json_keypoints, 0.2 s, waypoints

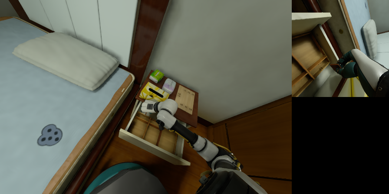R 473 -347 174, 20 -36 -91, 62 77 -17, 1, tips 15 38 125, 24 55 125, 6 54 126, -10 42 56, -22 42 51. Base. Head -33 31. Camera 299 -53 766, 37 -47 -80, -48 -84 26
{"arm": {"points": [449.4, -303.8, 284.0, 466.5, -354.7, 176.2, 479.3, -338.8, 172.7], "thumb": [15.4, 38.4, 124.7], "index": [23.6, 54.6, 125.3], "middle": [6.0, 53.7, 125.8], "ring": [-10.4, 42.1, 56.1], "little": [-21.8, 41.6, 51.1]}, "base": [0.0, 0.0, 0.000], "head": [-0.583, 0.546]}

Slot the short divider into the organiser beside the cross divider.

{"arm": {"points": [440.7, -316.4, 234.0, 465.2, -361.6, 125.1, 479.2, -347.4, 124.2], "thumb": [16.2, 49.2, 120.9], "index": [22.6, 49.7, 123.6], "middle": [5.5, 48.7, 122.7], "ring": [-10.6, 42.3, 55.7], "little": [-21.0, 40.8, 51.9]}}
